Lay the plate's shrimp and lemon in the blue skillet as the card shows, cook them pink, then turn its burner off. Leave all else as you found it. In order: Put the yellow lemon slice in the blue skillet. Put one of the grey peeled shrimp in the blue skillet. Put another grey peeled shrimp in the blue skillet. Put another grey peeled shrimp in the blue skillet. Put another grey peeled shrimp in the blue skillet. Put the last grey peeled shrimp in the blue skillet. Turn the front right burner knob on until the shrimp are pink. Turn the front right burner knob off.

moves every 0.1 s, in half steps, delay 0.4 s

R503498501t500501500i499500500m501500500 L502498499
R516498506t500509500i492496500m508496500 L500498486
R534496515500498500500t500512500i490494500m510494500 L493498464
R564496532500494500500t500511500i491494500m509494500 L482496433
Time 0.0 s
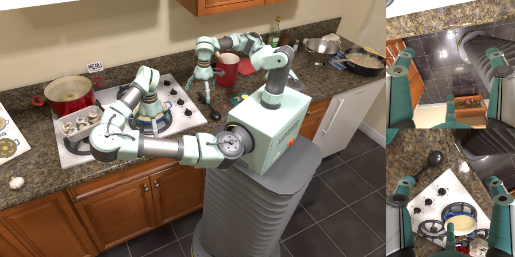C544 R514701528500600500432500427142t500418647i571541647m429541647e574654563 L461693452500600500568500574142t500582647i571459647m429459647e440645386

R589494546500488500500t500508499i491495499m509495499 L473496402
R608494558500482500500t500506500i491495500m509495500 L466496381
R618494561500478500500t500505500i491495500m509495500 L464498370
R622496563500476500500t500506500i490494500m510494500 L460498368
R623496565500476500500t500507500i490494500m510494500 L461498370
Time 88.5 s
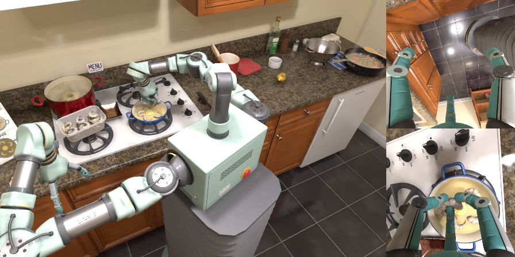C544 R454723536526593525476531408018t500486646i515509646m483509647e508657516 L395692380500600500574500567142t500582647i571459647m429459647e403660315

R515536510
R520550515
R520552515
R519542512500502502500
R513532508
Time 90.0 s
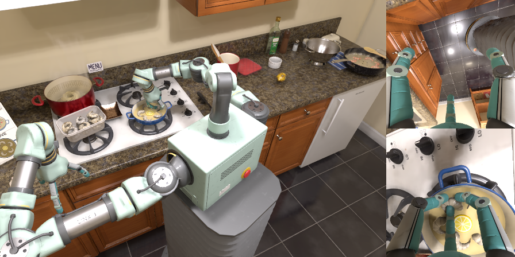C544 R458735539526593524476531408017t500487646i515509646m483509647e512665518 L395692380500600500574500567142t500582647i571459647m429459647e403660315

Rt500501499i495499498m507497497
Rt500497500i499500499m503499499
Rt500493501i502501500m499501500
Rt500493501i503502500m498502500
Ri503502500
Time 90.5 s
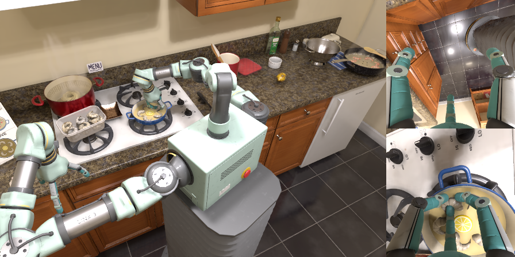C544 R458735539526593524476531408017t500487646i515509646m483509646e512665518 L395692380500600500574500567142t500582647i571459647m429459647e403660315

Rt500496500i502501500
R500484496
R493458489t500497501
R504434486498498502500t500497501
R530420488493494505500t500500501
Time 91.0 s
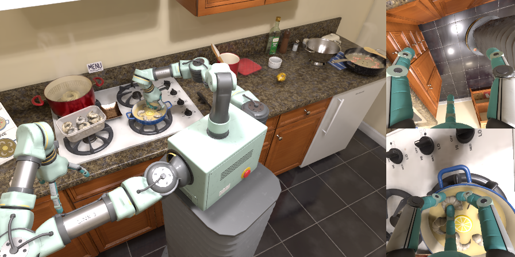C544 R458735539526593524476531408025t500481646i518511646m482510646e512665518 L395692380500600500574500567142t500582647i571459647m429459647e403660315

R571428499487490510500t500501500
R605448513478484515500
R628474522472480519500
R636490527469478522500
R634506526471478525500
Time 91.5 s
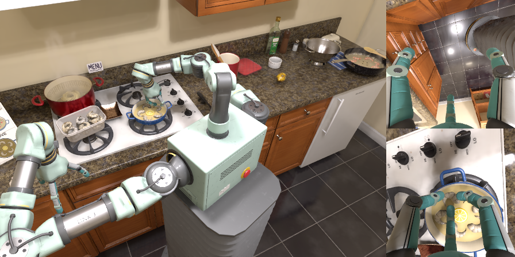C544 R459726537524594523477529407028t500477647i519511646m481511646e513659519 L395693380500600500574500567142t500582647i571459647m429459647e403660315

R628520526473480523500
R610534521480484518500
R585546516
R555550509495496505500
R530546504
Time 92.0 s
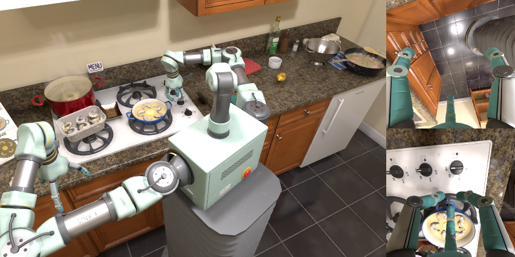C544 R484722541507599507488508401027t500478647i519511646m481511646e546658530 L395692380500600500574500567142t500582647i571459647m429459647e403660315

R514532502
hold
R502506498
R502500498
hold
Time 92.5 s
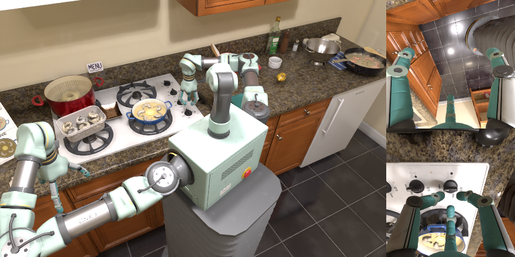C544 R498731543500600500493500400027t500478647i519511646m481511646e567665531 L395692380500600500574500567142t500582647i571459647m429459647e403660315

hold
hold
hold
hold
R500496498
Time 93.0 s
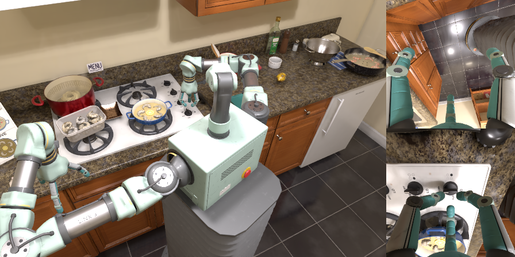C544 R498733544500600500493500400027t500478647i519511646m481511646e567666531 L395692380500600500574500567142t500582647i571459647m429459647e403660315

hold
hold
hold
R500518498t500501500m501500500
R500538498
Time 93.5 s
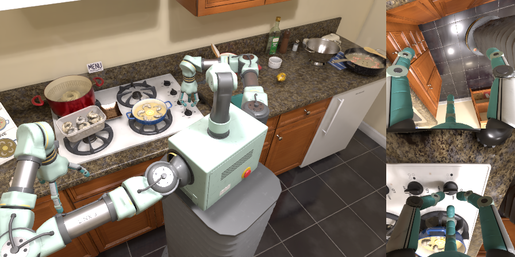C544 R498733544500600500493500400027t500478647i519511646m481511646e567666531 L395692380500600500574500567142t500582647i571459647m429459647e403660315

R500556498
R500556500
R502548500
R502536498
R502520498500500500500
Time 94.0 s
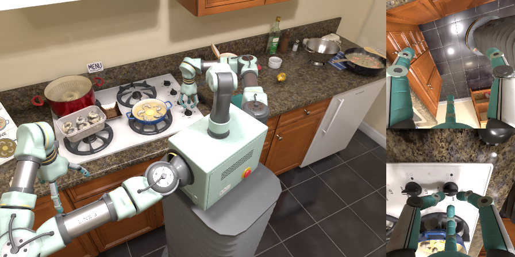C544 R497736543500600500493500400026t500479647i519511646m482511646e566668531 L395692380500600500574500567142t500582647i571459647m429459647e403660315

Ri499500500
hold
hold
Rt500502500i495497500m506496500
Rt500507499i492496500
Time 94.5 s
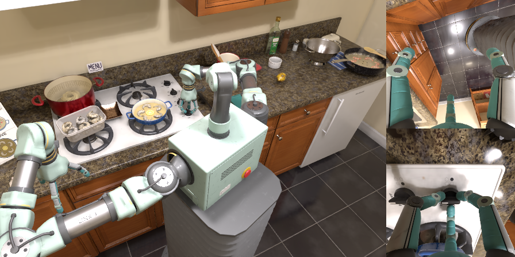C544 R497745543500600500493500400026t500479647i519511646m482511646e566673531 L395692380500600500574500567142t500582647i571459647m429459647e403660315

Rt500510499i493496501m507496500
Rt500512498i491496499m507495499
Rt500510498i491496498
Rt500508496i491496495m507495498
Rt500506495i494498496m507495497
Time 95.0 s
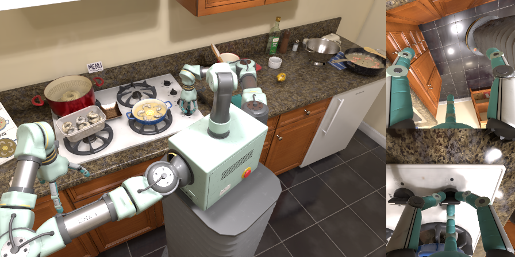C544 R497745543501600500493500400019t500481647i516509648m487508647e565673531 L395692380500600500574500567142t500582647i571459647m429459647e403660315

Rt500503494i498500497m508495495
hold
Rt500498500i501502498m500500498
Rt500497503i500503499
Rt500497504i500504499
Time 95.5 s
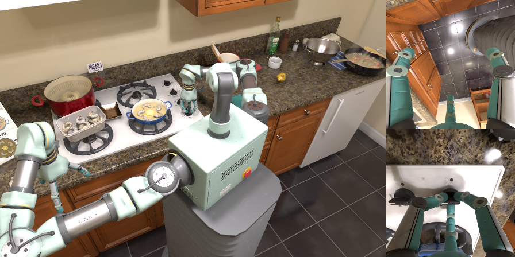C544 R498745543501600500493500400015t500484647i514507647m488507648e565673531 L395692380500600500574500567142t500582647i571459647m429459647e403660315

Rt500498504i498504501m501500500
Rt500501502i497504501m502499500
R500496498500496500500t500504500i495503502m503498501
R500498498498488502500
R498498498498478502500
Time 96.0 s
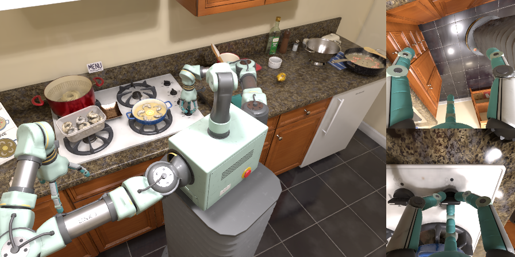C544 R497745543501600500493500400020t500480648i516509646m487507646e565673531 L395692380500600500574500567142t500582647i571459647m429459647e403660315

R498500498498468502500t500502496i499499498m501499499
R498500498500460500500t500499496i500498497m501499497
R496500498500456500500t500496496i502497497m501500497
R496498500502454500500t500501495i501497497m502500497
R496496500500454502500t500505495i500499500m503500498
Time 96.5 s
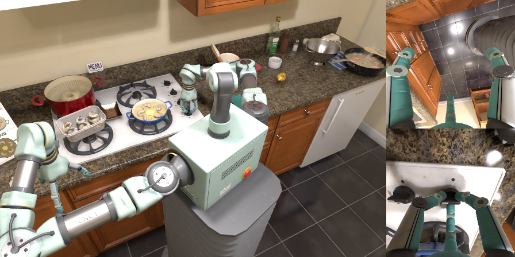C544 R497745544500600499500499400018t500481650i515510648m488507648e565673531 L395692380500600500574500567142t500582647i571459647m429459647e403660315

R498496500500454502500t500509498i498502502m504500500
R500494498500454500500t500510499m503499502
R500494498500454500500i496504502m504496501
R500498496500454500500i495504502m503495501
R500498496500454500500m503493500
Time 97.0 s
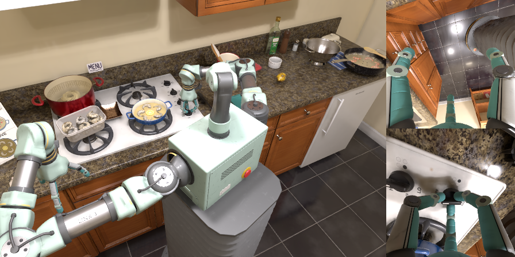C544 R497746544500600499530499405019t500480644i517507645m489508645e565672531 L395692380500600500574500567142t500582647i571459647m429459647e403660315

R500500496500454500500i494503499m502492498
R500502496500458500500
R500502496500464500500
R500500496500474500500
hold
